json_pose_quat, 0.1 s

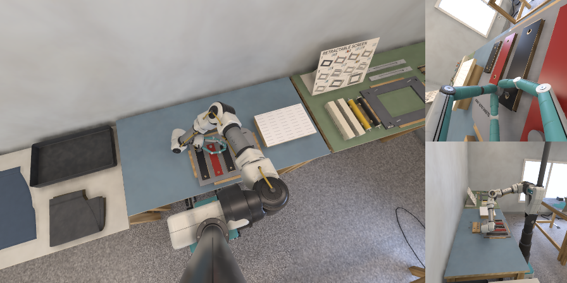R 376 -208 47, -37 -87 -33, 14 30 -94, 8, tips 0 -4 196, 13 4 198, -12 3 198. Base. Camera 31 -21 1133, 34 -11 -93, -30 -95 0
{"arm": {"position": [0.376, -0.208, 0.047], "rotation": [0.111, -0.166, -0.797, 0.569], "gripper": 0.008, "thumb": [0.000, -0.004, 0.196], "index": [0.013, 0.004, 0.198], "middle": [-0.012, 0.003, 0.198]}, "base": [0.000, 0.000, 0.000]}

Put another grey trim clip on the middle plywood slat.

{"arm": {"position": [0.375, -0.208, 0.043], "gripper": 0.004, "thumb": [0.000, -0.003, 0.195], "index": [-0.010, -0.001, 0.189], "middle": [0.012, 0.001, 0.189]}}
